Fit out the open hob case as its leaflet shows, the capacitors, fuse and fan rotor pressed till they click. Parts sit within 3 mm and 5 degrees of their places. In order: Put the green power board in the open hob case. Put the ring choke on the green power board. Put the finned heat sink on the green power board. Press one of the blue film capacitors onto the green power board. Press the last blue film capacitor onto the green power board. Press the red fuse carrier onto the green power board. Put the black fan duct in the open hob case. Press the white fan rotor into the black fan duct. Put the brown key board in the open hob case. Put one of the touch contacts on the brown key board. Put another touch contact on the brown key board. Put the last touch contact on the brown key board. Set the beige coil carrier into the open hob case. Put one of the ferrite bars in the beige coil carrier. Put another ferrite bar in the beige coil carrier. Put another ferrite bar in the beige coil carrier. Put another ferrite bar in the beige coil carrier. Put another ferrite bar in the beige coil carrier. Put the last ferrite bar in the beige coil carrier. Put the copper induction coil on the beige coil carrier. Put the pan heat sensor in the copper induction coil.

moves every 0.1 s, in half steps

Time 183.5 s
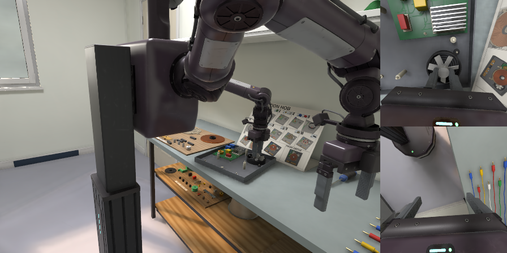C515 R583563347500600500594500535110e516473321 L588603502500600500582500557025e518509511

L497514502
L497514500
L497508500
hold
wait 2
L497506500
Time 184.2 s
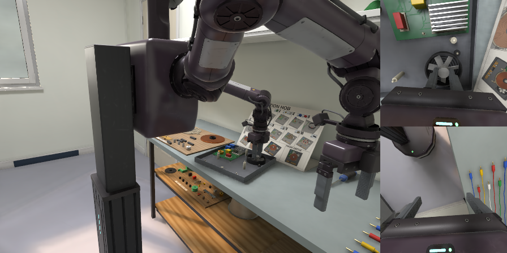C515 R583563347500600500594500535110e516473321 L588606502500600500582500557025e518511510

L497514500
L497522500
L497528500
L497532500
L497534500
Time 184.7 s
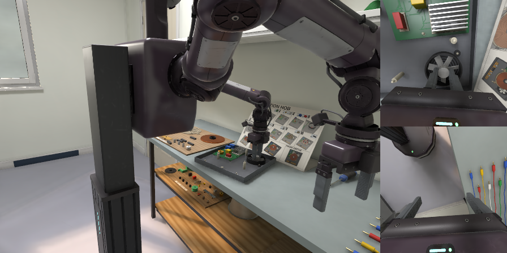C515 R582563347500600500594500535110e517473321 L588606502500600500582499557025e519512508

hold
L497530500
L497520500
L496508498
L496500498
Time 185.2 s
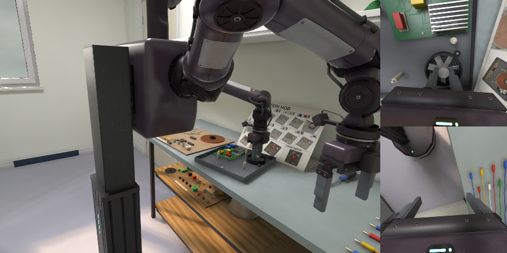C515 R583563347500600500594500535110e517473321 L588607502500600500582500557025e518511509

L496494498
L496492498
hold
hold
hold
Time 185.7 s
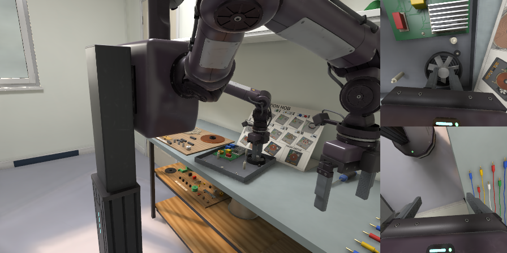C515 R583563347500600500594500535110e516473321 L588607502500600500582500557025e518511510

L497494500
L497496500500500500510
hold
hold
L497498500
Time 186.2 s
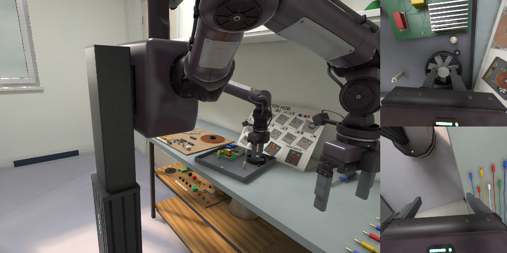C515 R583563347500600500594500535110e516473321 L588606502500600500582500557035e518511510

hold
hold
hold
hold
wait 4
L490478503499502498500e496480515
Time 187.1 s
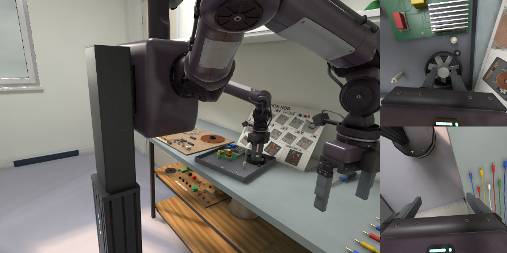C515 R583563347500600500594500535110e516473321 L588606502500600500582500557035e518511510

L477462506499508498500
L447462518500522500500
L415472529500538500518
L391482541500550500500
L376492544500558500500
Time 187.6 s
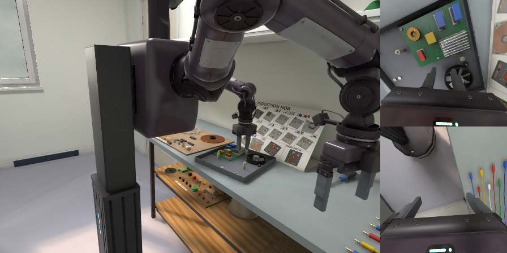C515 R583563348500600500594500535110e516473321 L568599510501600501596499528035e506501530

L372496544500560500500
L371496543500560503500
L371498543500562503500
L371498543498562501500
L370500546500560500500
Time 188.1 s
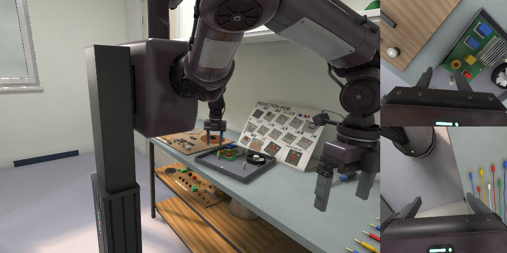C515 R583563347500600500594500535110e516473321 L533598522501600500596499471053e477494550

L372500547501560502500
L376502544501558502500e380510524
L386504540500554500500e371530516
L401508534500546500500e383530505
L419508531501538502500
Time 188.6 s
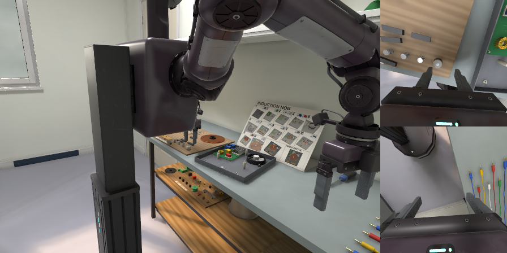C515 R582563347500600500594500535110e517473321 L505599532501600500573499432053e443497556

L442504522501528502500
L462502512500518500500
L479502508500510500500
hold
hold
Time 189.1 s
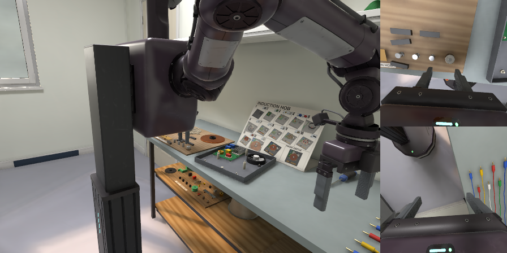C515 R583563348500600500594500535110e517473321 L496600535501600500561500421053e432499554

hold
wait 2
L499500498
L502500499
hold
hold
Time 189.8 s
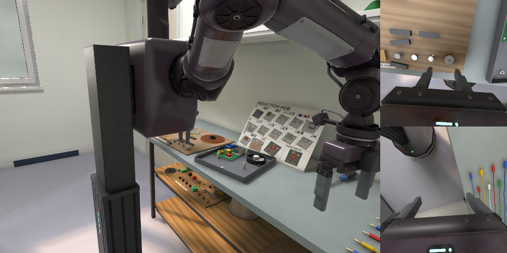C515 R583563347500600500594500535110e517473321 L496600535501600500561500421053e432499554

hold
B500502500
B500508500
B500519500
B500531500
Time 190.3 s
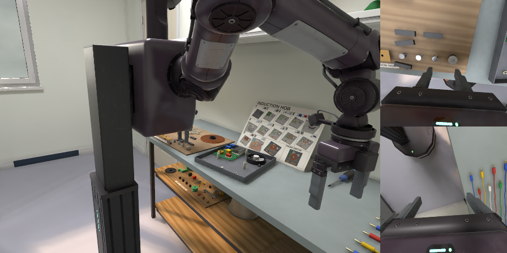C515 R580564351500600500594500535110e514473324 L494600539500600501561500421053e430499557

B500541499
B500549499
B500555500
B501560500
B501562499
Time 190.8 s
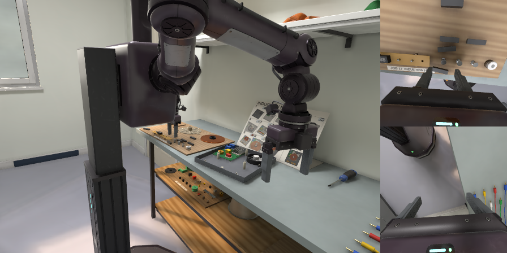C515 R564563373500600500594500535110e499473346 L479600561501600500561500421053e415499580

B500562499
B500561500
L496498498 B500557500
B500551500
B500544500
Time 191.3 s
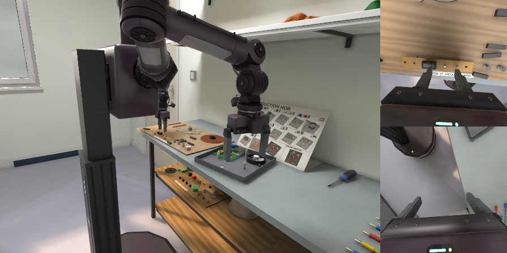C515 R544563402500600500594500535110e480473373 L459600590501600500561500421053e396499607

B500535500
B500524499
L503498493501500502500 B500513499
hold
hold
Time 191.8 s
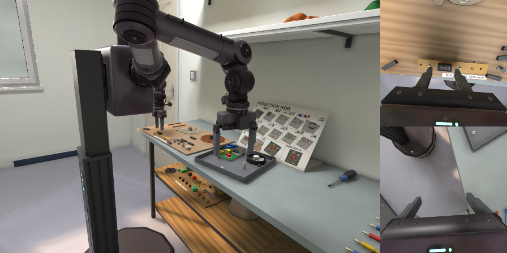C515 R539563409500600500594500535110e473473382 L454600597500600500561500421053e391499616

hold
hold
L495500504
hold
hold
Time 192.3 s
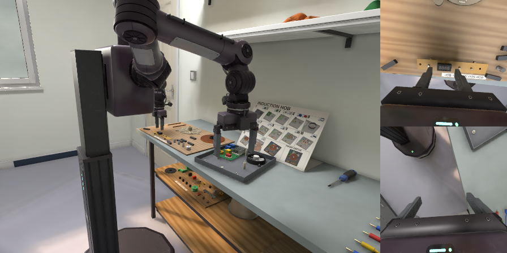C515 R539563409500600500594500535110e473473382 L454600597500600500561500421053e391499616

hold
hold
L499506496
L499514496
L498510497
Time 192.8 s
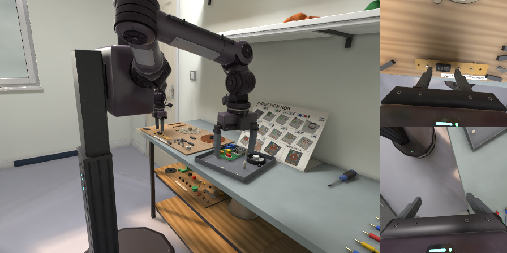C515 R539563408500600500594500535110e473473382 L454602596500600500561500421053e392500616

hold
hold
L498512501
L498526501e507520503
L498530501e501526502
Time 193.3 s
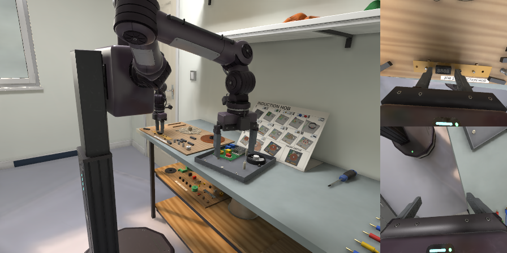C515 R539563408500600500594500535110e473473382 L454605596500600500561500421053e392502617

L496524501
L498512501
L497504500
hold
L499498498500498500482
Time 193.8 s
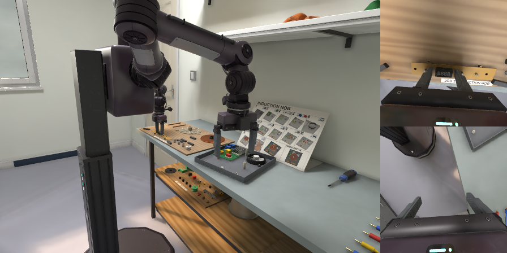C515 R539563408500600500594500535110e473473382 L454608596500600500561500421053e393504617

L499498498
hold
hold
hold
hold
hold
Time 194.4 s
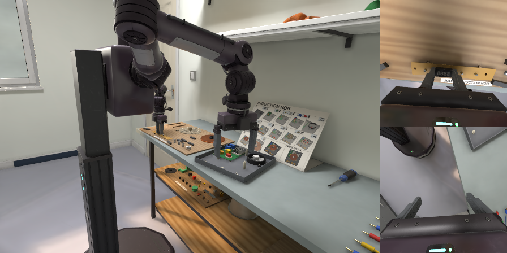C515 R539563408500600500594500535110e473473382 L454608596500600500562500421039e393504617

L498500501499502498496
hold
L497500500500500500500
hold
L499500498
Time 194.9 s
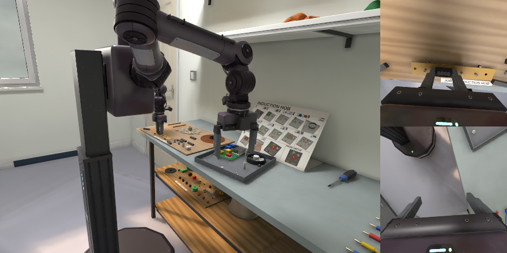C515 R539563409500600500594500535110e473473382 L454608596500600500561500421039e393504617

L499496498
L504482492
L513468481500498500500
L537470452500494500500
L563478420500492500500
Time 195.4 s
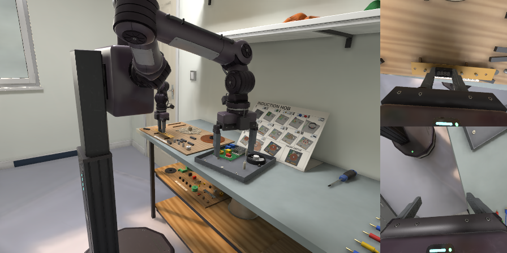C515 R539563409500600500594500535110e473473382 L460603589500600500564500423039e398503617

L576486401500492500500e633494500
L581488393500490500500e645498486
L582488394500490500500e642504472
L581488393499490498500e634506457
L581488393499490498500e628506445
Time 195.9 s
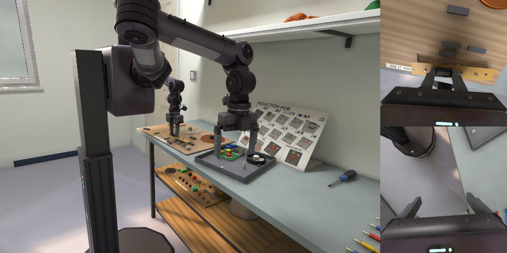C515 R540564408500600500594500535110e473473382 L483600560500600500570501429039e435503612

L579488394499490498500e625486427
L577494398499490498500e614484418
L571498407499490498500
L560498420499492498500
L546500437499494498500
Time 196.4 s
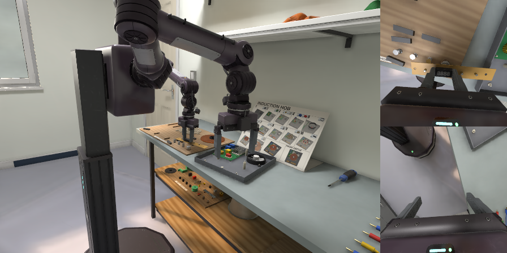C515 R540563408500600500594500535110e473473382 L503599534500600500576500435039e463502592

L532500455
L520500473500498500500
L509500489
L500500497
hold
hold
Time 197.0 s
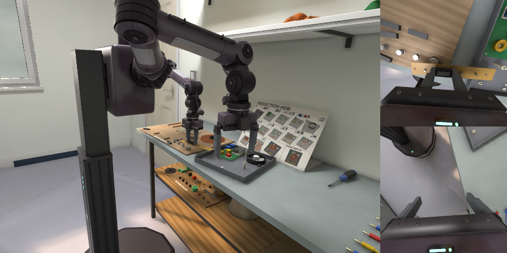C515 R540563408500600500594500535110e473473382 L507599529500600500577500436039e468504586

hold
hold
L496498501
hold
L497498502
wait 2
B500499500
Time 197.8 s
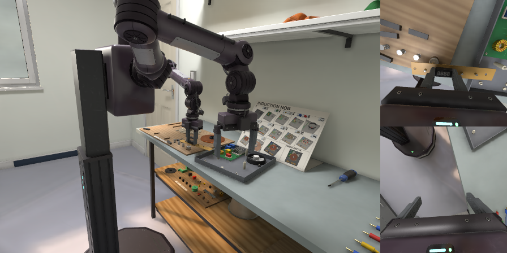C515 R540563408500600500594500535110e473473382 L507599529500600500577500436039e468504586

B500494498
B501484495
B501472492
B501463490
B501456487
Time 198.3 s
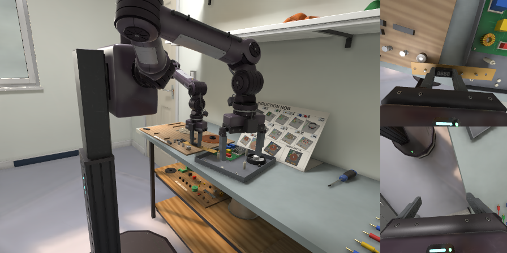C515 R544563398500600499595500533110e477473372 L514599520500600500576500435039e477504576

B502451486
B502449486
B501452486
B501457487
B501463489
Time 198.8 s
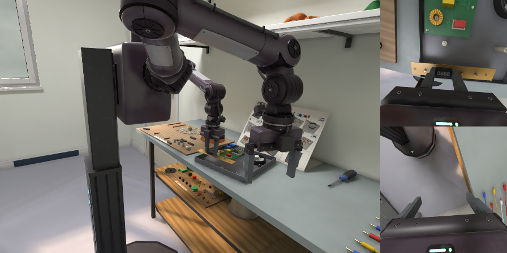C515 R555564369500600500596500527110e486473348 L532599492499600500572501431039e497503552

B501472492
B500483495
hold
hold
L495498504
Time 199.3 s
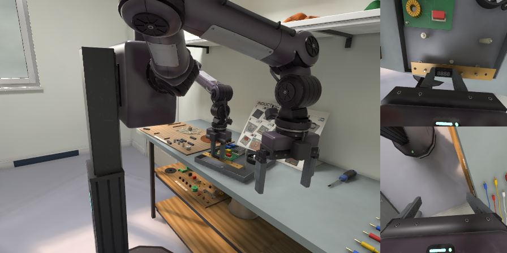C515 R557563361500600500597500526110e489473340 L536599484500600500571500430039e502503545

hold
hold
hold
hold
hold
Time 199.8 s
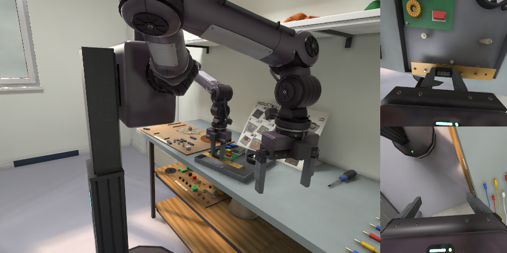C515 R558564360500600500597500526110e489473340 L536599484500600500571500430039e503504544

hold
hold
L498514501
L500530500
L499532498
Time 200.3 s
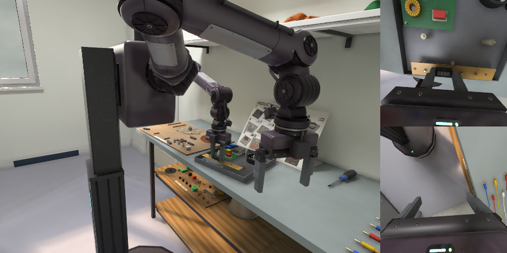C515 R558563361500600500597500526110e489473340 L536602484500600500571500430039e503505543

L498526501
L497514503
hold
hold
hold
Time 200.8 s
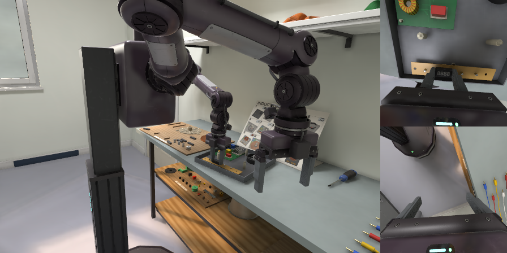C515 R557563361500600500597500526110e489473340 L536606484500600500571500430039e503508543

L498504501500498500500
L498512501
L498514501
L498512501
hold
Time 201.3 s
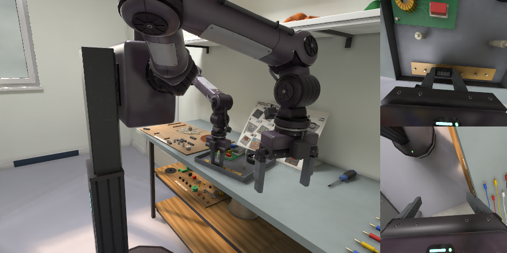C515 R558563361500600500597500526110e489473340 L536609484499600500572500430039e503509542

hold
hold
L497500500500500500510
L497500500500500500508
hold
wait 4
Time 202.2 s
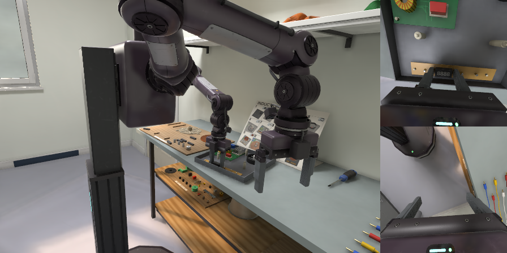C515 R558563361500600500597500526110e489473340 L536609484499600500572501430047e503509542

hold
L498480501
L494464508
L473462536500504500500
L451470569500506500500
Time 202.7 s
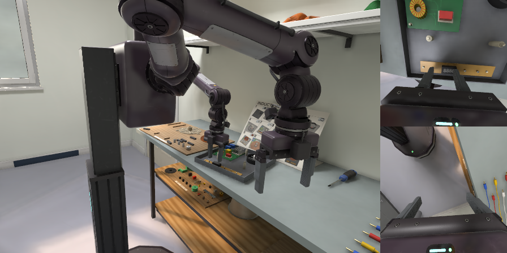C515 R558563360500600500597500526110e489473340 L533603489499600500570501429047e501506547

L438480591500508500500
L430490603500508500481e424474587
L427494605500510500500
L428494603500510500500
L429496601500510500500
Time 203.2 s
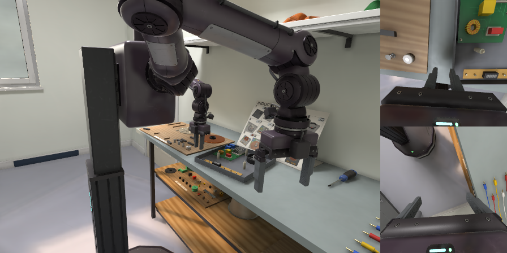C515 R557563361500600500597500526110e489473340 L514600517500600500564500423028e479500570

L429498601500508500500
L432500596500508500500e386486546
L439504588500508500500
L449506573500506500500
L459506559501504502500
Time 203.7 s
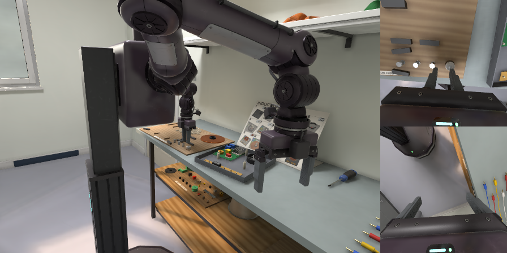C515 R557563361500600500597500526110e489473340 L498601540500600499558499419028e448499581

L470504542501504502500
L481504527
L491502514
L495500504502500499500
hold
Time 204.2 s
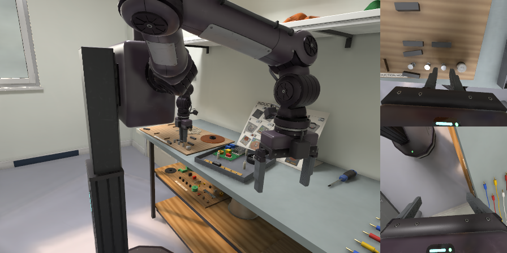C515 R558563361500600500597500526110e489473340 L495602545500600500557500418028e440499582

hold
hold
hold
L498514501
L501528502
L498532501
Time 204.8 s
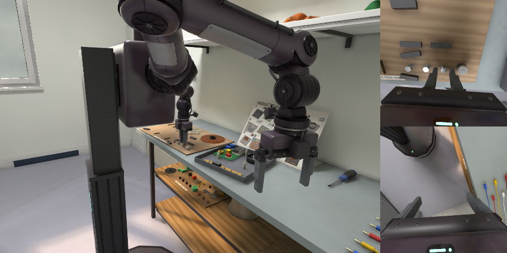C515 R557563361500600500597500526110e489473340 L495606545500600500557500418028e441501582

L498526501
L497514500
hold
hold
L497498500500500500482
hold
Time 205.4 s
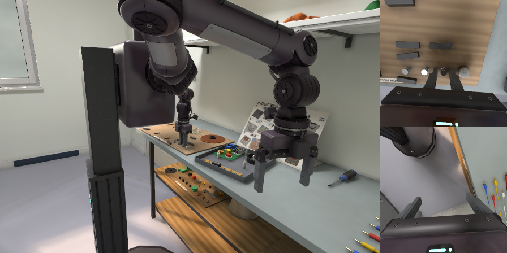C515 R557563361500600500597500526110e489473340 L495609546500600500557500418028e442502582

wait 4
L498500501500500500496
L498500501500500500505
hold
hold
L500480497
L506460489
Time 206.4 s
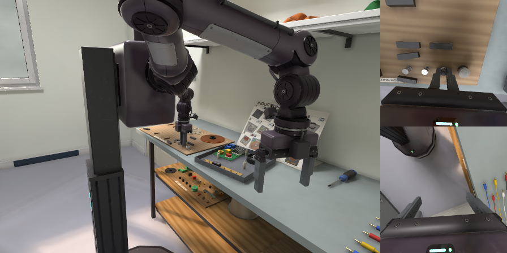C515 R558563361500600500597500526110e489473340 L495607546500600500557500418014e442501582

L527452461
L549458431
L565474410
L572492397
L576500392e633508443
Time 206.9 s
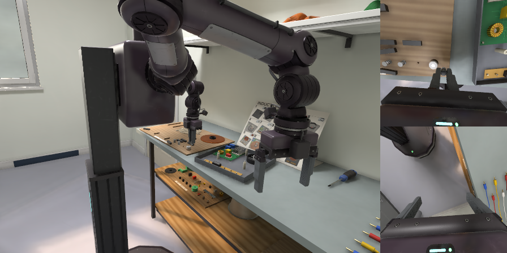C515 R557563361500600500597500526110e489473340 L507599529500600501557501418014e465499576

Re503500500 L576500392e622506433
L575498395e610506426
L575500395
L573504395
L575502395
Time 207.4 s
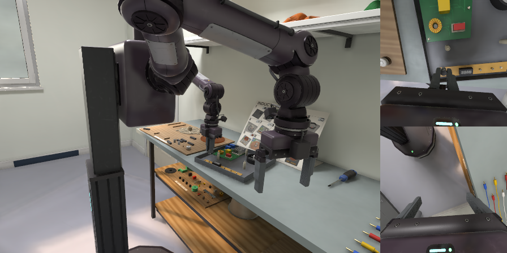C515 R558563361500600500597500526110e489472340 L529599500499600501557501418014e495502554

Re503502500 L572504400e568494396
L565506410e557484398
L554506424
L543506439
L528504459
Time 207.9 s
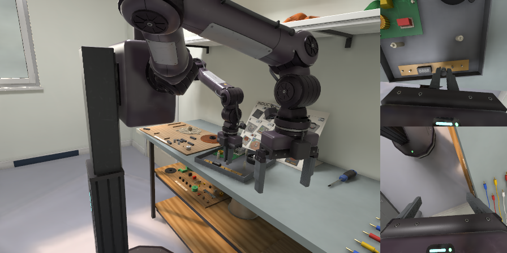C515 R558563361500600500597500526110e489472340 L548601474499600501557501418014e509502529

L517502474
L508500488
hold
hold
L497508500
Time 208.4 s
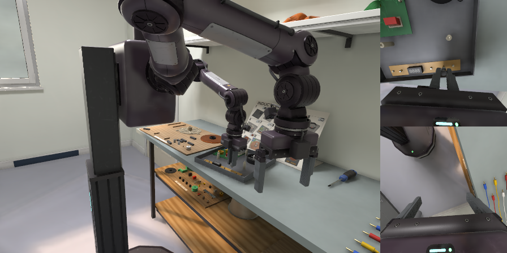C515 R558563361500600500597500526110e489472340 L551602470500600500557500418014e510503525

L497516500
L497518500
L496516501
L497514503
L498510501
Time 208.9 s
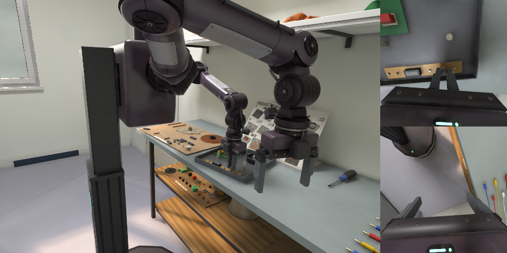C515 R558563361500600500597500526110e489472340 L551606470500600500557500418014e510506524

L497506500
hold
hold
L496500501500500500510
L496500501500500500508
hold
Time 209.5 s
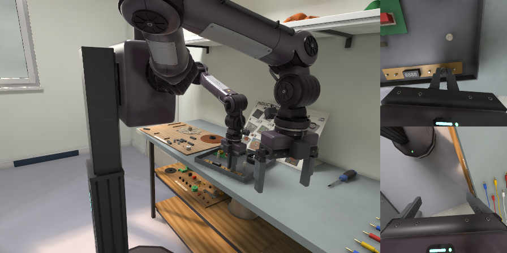C515 R558563361500600500597500526110e489472340 L551607470500600501557500418015e511507524

hold
L498498501
hold
hold
hold
L496480501
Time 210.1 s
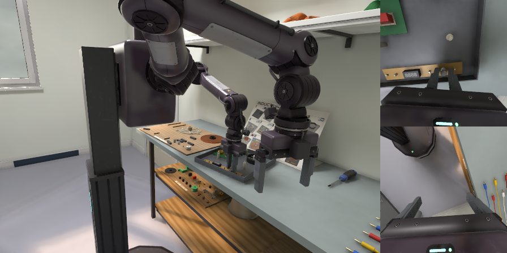C515 R558563361500600500597500526110e489472340 L551607470500600500557500418022e511507523

L491462508
L472462538500498500500
L447472570500494500500
L431484592499492498500
L423494604500490500507e447482604
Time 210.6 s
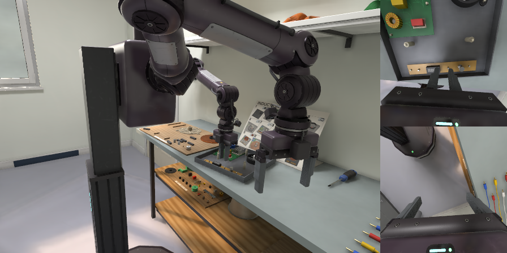C515 R558563361500600500597500526110e489472340 L541600483501600500560500420022e504502541

L420500604500490500500
L421498601500492500500
L421498601500492503500
L422500602500490503500
L422500605500490500500e398486575
